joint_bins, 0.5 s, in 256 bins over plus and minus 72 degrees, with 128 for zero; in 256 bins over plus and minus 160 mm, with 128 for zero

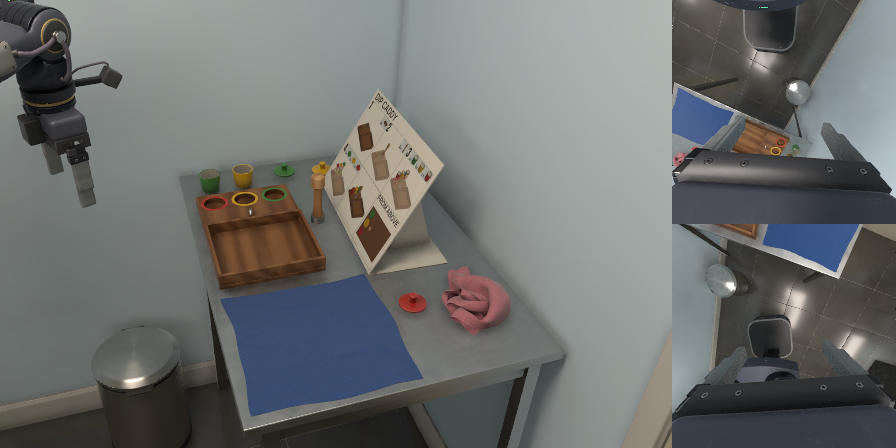R joints -16 10 7 82 -20 96 22, 406 -184 414, 0 0 -100, 0 -100 0, 110. L joints -24 26 2 47 -21 115 17, 467 165 498, 0 0 -100, 0 100 0, 110. Torso joints 574. Base. Camera 164 -1058 900, 55 62 -56, 76 -65 2

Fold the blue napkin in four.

128 128 128 128 128 128 128 255 128 129 128 127 128 128 128 255 128 168 123 121
